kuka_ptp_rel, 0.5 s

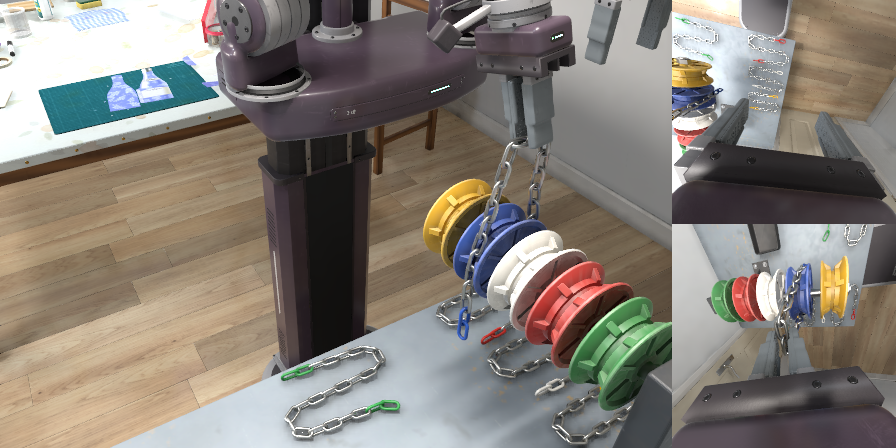R joints -22 13 2 114 -2 34 -66, 442 -38 1244, 28 9 -95, -96 1 -28, 17. L joints 5 8 -10 127 0 55 -5, 354 214 1268, 0 0 -100, 0 100 0, 94. Torso joints 879. Base. Camera 847 -519 1568, -69 39 -61, 50 87 -1

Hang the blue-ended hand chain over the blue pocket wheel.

R: PTP_REL {A1 1.75, A2 12.73, A3 2.33, A4 -8.34, A5 8.45, A6 5.17, A7 -7.47}
R: GRIP(0.0)
L: PTP_REL {A1 -0.01, A2 -0.16, A3 -0.01, A4 0.15, A5 0.00, A6 -0.02, A7 0.01}
